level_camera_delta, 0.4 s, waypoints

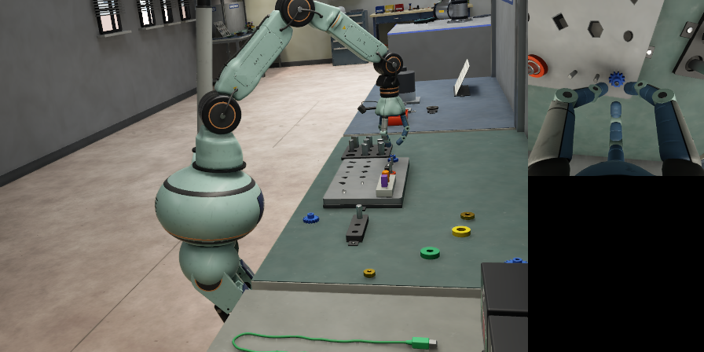R 363 494 1877, 0 100 0, 59 0 81, 28, tips 0 -22 146, 19 11 146, -19 11 146. Base. Camera 572, -3 29 96, 99 11 0

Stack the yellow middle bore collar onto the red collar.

R500489500500500500501t500500500i500500500m500500500
